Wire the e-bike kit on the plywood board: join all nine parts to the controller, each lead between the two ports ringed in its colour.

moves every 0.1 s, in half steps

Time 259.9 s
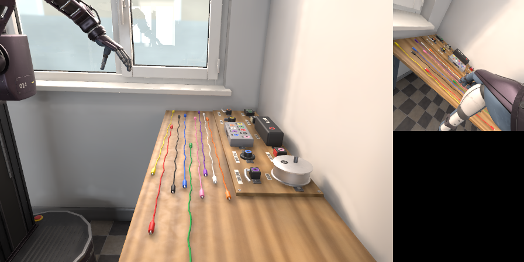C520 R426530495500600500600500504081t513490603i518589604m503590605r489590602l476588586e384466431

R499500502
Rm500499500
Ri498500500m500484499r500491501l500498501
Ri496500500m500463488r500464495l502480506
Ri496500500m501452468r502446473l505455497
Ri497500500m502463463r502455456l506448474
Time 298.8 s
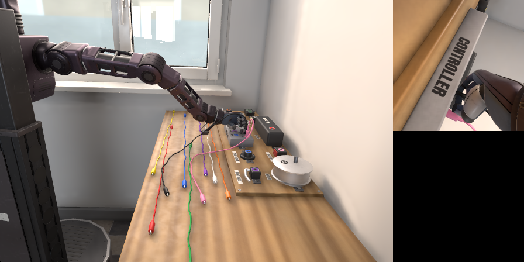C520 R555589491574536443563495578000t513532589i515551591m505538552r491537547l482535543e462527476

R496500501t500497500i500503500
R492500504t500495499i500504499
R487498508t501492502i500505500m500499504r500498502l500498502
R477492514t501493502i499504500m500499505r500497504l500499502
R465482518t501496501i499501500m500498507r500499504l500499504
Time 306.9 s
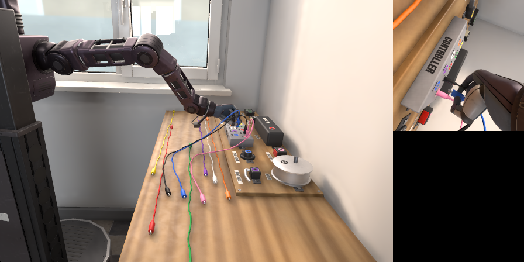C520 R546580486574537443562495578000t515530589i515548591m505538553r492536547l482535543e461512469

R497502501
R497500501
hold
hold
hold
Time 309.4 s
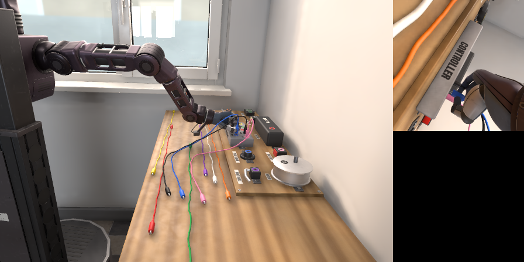C520 R545586486575529441563497578000t514530589i515548591m505538553r492536547l482535543e462520473

R496508499506498495500
R496514499506500495500
R496516499
R496520499503500499500
R496522499
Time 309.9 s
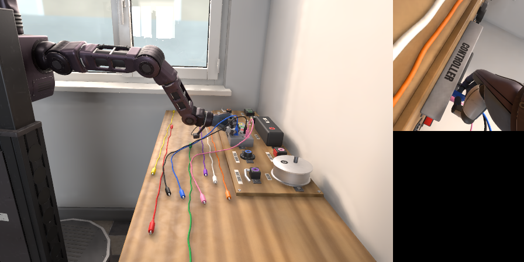C520 R545588486576529442562491578000t513530589i515549591m505538553r492536547l482535543e462521473

R496522499
R496522499t506524483i507475478
R496522499499500502500
R496520499
R498512499494500506500
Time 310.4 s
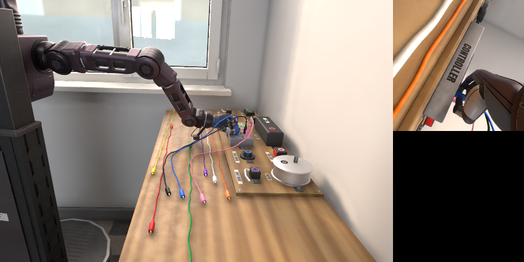C520 R545589486576529442562491578000t511532588i515550591m505538553r492536547l482535543e462523474

R499504502491500510500
R499500502
R499498502
R497500501497498501500t506523482i507474480
hold
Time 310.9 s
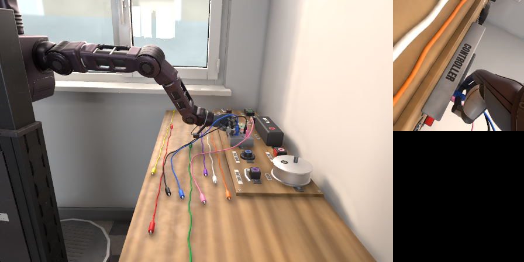C520 R545588486575530441562496578000t513531589i515550591m505538553r492536547l482535543e462521473

hold
hold
hold
hold
hold
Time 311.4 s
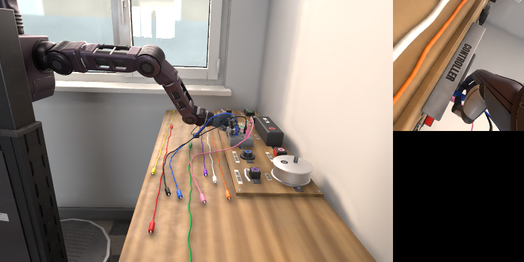C520 R545588486575529441562497578000t513531589i515550591m505538553r492536547l482535543e462521473

hold
hold
hold
hold
hold
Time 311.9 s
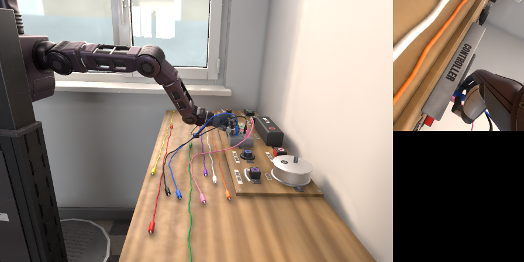C520 R545588486575529441562497578000t513531589i515550591m505538553r492536547l482535543e462521473

hold
hold
hold
R497500501t504521485i505477483
Rt501510495i502489495
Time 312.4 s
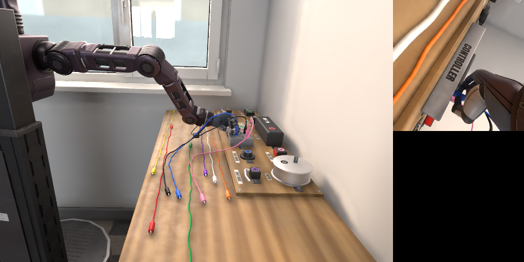C520 R545588486575529441562497578000t513531589i515549591m505538553r492536547l482535543e462521473

Rt500499500i500500501
Rt500497500i500502500
R495498503t501496499i500504499
R490496505t501493500i499506499m500499503r500500501l500499503
R479492512t501494501i499506499m500500505r500497503
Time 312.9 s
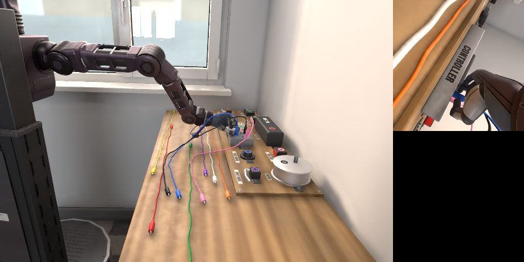C520 R544588487575530441562497578007t513526589i515554591m505538553r492536548l482535543e462520473

R467486517500502500500i500503500m500500506r500498505l501498505
R454480521506502502500t501499501i500500501m500500505r500499503l500499503
R442476524513504506500m500499504r500500502l500500502
R430476530526510512500m500499503r500500502l500500501
R424480535538516520500l500500501
